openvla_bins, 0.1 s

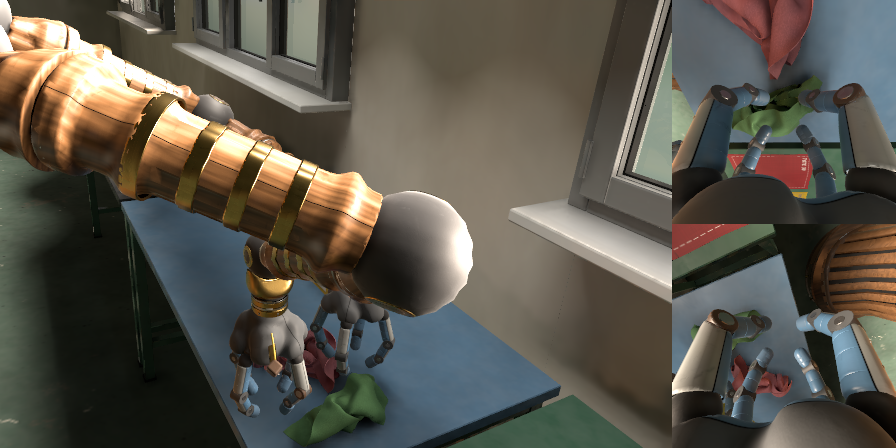R -119 302 987, -6 91 40, -82 -28 50, 56, tips 0 -38 179, 38 0 179, 0 38 179, -38 0 179. L 29 265 1140, -7 91 40, 29 -37 88, 64, tips 0 42 179, 42 0 179, 0 -42 179, -42 0 179. Base. Camera 808, 6 -91 -40

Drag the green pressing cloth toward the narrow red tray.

128 128 128 128 128 128 73 128 128 128 128 128 128 128 128 128 128 128 128 128 135 132 128 127 127 84 128 128 128 128 128 128 128 128 128 128 128 128 128 128 128
